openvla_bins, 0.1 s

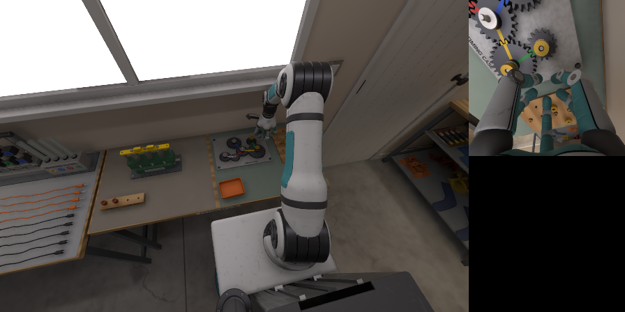R 169 -124 1018, 0 56 83, 91 -35 24, 35, tips 0 -26 147, 24 -8 147, 15 21 147, -15 21 147, -24 -9 146. Base. Head -12 56. Camera 854, 0 -56 -83

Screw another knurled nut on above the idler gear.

138 128 128 128 108 98 57 128 128 128 128 128 128 128 128 128 128 128 128 128 128 128 128 128 128 128 128
